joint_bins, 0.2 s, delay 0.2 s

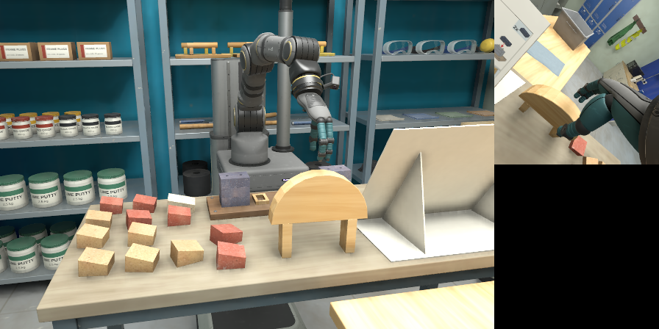R joints 5 33 14 61 -14 51 11, 644 32 216, -1 0 -100, 100 -4 -1, 61, tips 13 3 105, 18 76 105, 3 76 105. Torso joints 520. Base. Camera 1356 -249 423, -94 17 -30, 19 98 -1

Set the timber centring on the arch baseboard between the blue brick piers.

128 129 128 129 128 126 128 193 128 128 128 128 128 128 128 128 128 128 128 128 128
